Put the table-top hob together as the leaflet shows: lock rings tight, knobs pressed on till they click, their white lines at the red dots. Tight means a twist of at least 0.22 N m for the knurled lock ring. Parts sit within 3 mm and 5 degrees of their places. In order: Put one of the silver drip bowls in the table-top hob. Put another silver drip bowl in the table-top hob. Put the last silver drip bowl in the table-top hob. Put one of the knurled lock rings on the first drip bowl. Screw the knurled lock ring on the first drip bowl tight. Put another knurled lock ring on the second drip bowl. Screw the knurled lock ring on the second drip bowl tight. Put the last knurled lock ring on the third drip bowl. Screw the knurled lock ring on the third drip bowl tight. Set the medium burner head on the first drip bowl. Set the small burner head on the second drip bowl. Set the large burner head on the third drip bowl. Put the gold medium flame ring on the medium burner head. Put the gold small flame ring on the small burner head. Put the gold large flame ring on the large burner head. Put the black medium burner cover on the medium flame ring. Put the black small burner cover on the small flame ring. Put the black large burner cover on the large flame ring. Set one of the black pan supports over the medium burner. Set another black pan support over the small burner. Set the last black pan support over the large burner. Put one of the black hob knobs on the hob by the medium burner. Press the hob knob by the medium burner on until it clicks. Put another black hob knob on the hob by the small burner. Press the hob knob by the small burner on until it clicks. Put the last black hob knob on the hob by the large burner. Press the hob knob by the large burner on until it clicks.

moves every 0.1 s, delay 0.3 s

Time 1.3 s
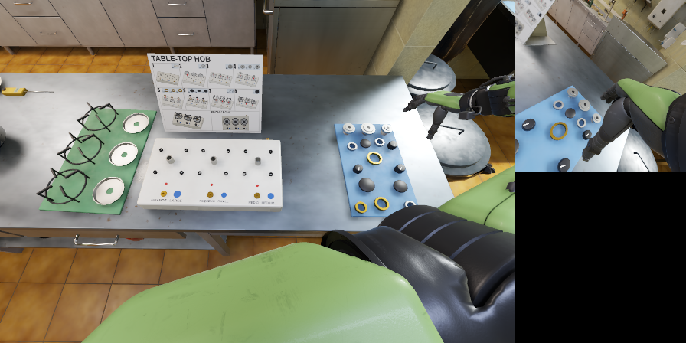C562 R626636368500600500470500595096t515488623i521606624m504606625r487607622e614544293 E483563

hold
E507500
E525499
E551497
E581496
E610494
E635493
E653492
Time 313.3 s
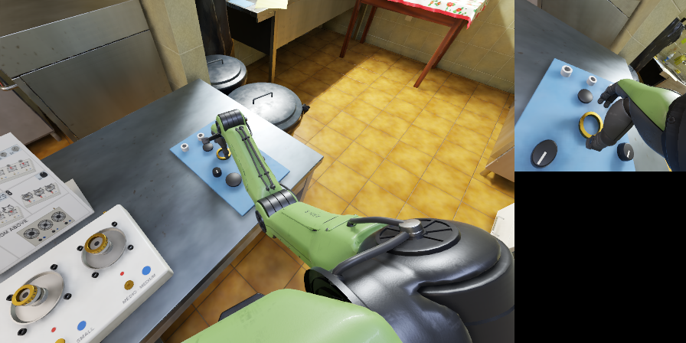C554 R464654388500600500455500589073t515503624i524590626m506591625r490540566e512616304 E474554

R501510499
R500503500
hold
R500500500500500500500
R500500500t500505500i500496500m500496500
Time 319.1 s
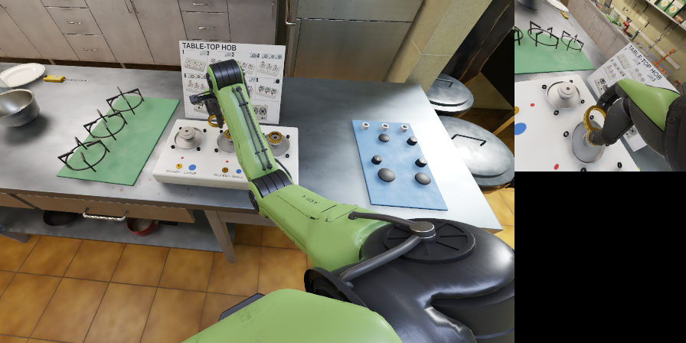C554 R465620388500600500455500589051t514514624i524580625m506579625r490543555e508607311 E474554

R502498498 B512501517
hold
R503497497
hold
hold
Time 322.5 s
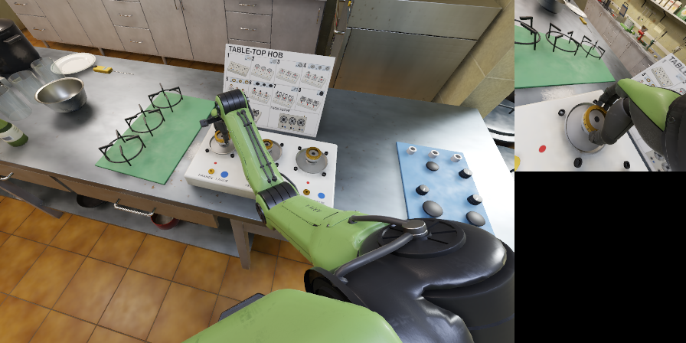C554 R467639390500600500458500591051t515514624i524580626m506579625r490543555e511613308 E474554

R500500500
hold
hold
hold
R500500500
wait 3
Rt501511499i499495499m500495499
Rt500503500i500498500m500498500
Rt500499500i500501500m500501500
Rt500498500i500502500m500502500
Rt500497500i500504500m500504500
Rt500496500i500504500m500505500r500500501
Rt500492500i500508500m500508500r500498505
Rr500499505
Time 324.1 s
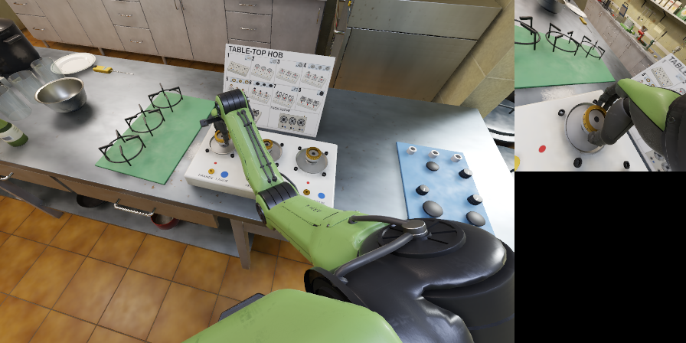C554 R467639390500600500458500591056t515511624i524582625m506582625r490543555e512613307 E474554

Rt500496500i499504500r500499505
Rr500499505
R500498500r500499505
R500490500r500499504
R499481500
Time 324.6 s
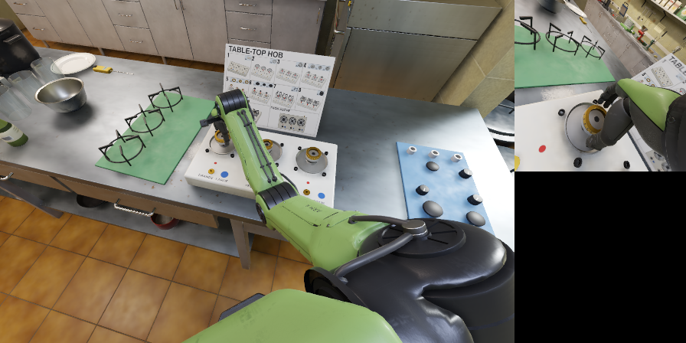C554 R467639390500600500458500591071t515504624i524590626m506590625r490541562e512613307 E474554

R500471500
R500465499
R500464500
R500470501
R500483501
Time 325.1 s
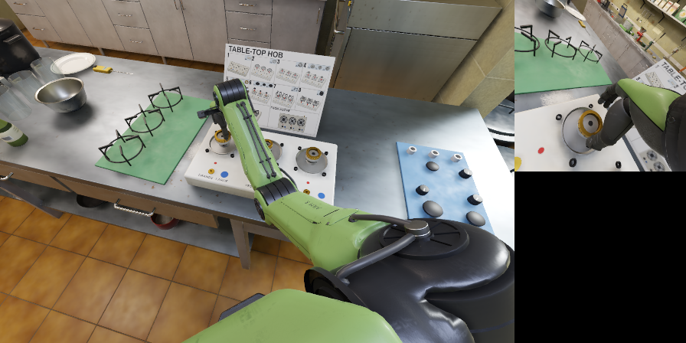C554 R467627390500600500458500591071t515504624i523590626m506590625r490540566e510610310 E474554

hold
hold
hold
B497500496
B490500486
B480500474
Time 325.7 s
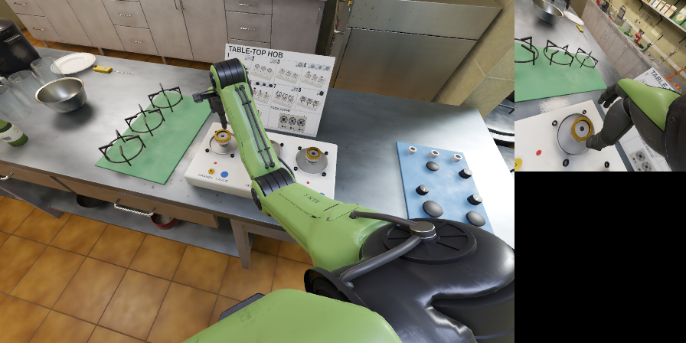C554 R467619390500600500458500591071t515504624i523590626m506590625r490540566e509607313 E474554

R504498497 B470501464
B461501456
B454501447
R500498498500501500500 B449502440
B446502433
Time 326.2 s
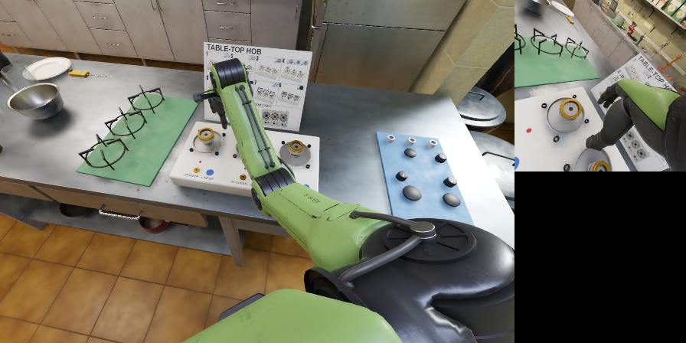C554 R467620390500600500458500591071t515504624i523590626m506590625r490540566e512607310 E474554

B445502431
R500500499 B447502431
B451502434
B456501441
B464500451
